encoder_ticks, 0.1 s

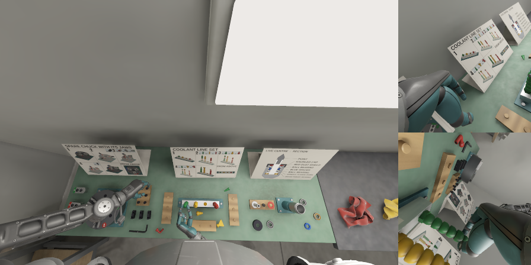R joints -41 -4 -36 60 -10 57 -106, 95 80 968, 100 0 -8, 0 100 3, 7, tips 14 32 124, 15 61 126, 7 45 62, -10 43 56. L joints 35 87 -112 123 123 18 -58, 187 293 1025, -11 -18 -98, -88 47 1, 18, tips 15 -23 124, 15 -70 126, 6 -43 74, -10 -41 66. Torso joints 679. Base. Head 0 69. Camera 216 0 1817, 36 0 -93, 0 -100 0
1582,2001,1643,2734,1933,2696,838,7,14,32,124,15,61,126,7,45,62,-10,43,56,2451,3040,771,3451,3447,2256,1390,18,15,-23,124,15,-70,126,6,-43,74,-10,-41,66,679,0,0,2048,2047,2829

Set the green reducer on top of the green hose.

1564,2009,1644,2769,1934,2657,854,15,15,25,124,15,68,125,7,44,65,-10,42,59,2451,3040,771,3451,3447,2256,1390,19,15,-23,124,15,-70,126,7,-43,74,-10,-41,66,679,0,0,2048,2046,2828
